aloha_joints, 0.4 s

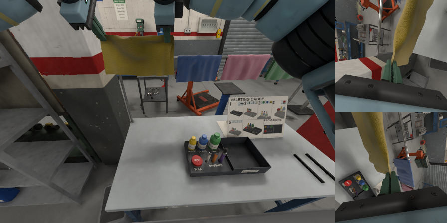R joints 129 6 -80 65 -105 98 -28, 555 -28 1419, 66 -8 -75, 74 -8 67, 3. L joints 123 30 -72 75 77 -93 128, 582 199 1423, 66 -7 -75, -74 7 -67, 3. Torso joints 517. Base. Camera 99 -5 1454, 79 -4 -62, -5 -100 0
[2.155, 0.529, -1.263, 1.307, 1.348, -1.621, 2.230, 0.02, 2.258, 0.099, -1.393, 1.131, -1.835, 1.707, -0.490, 0.02, 0.517, 0.000, 0.000, 0.000]

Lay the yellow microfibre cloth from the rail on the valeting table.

[2.098, 0.573, -1.267, 1.408, 1.320, -1.596, 2.289, 0.03, 2.208, 0.137, -1.411, 1.234, -1.856, 1.680, -0.430, 0.03, 0.516, 0.000, 0.000, 0.000]
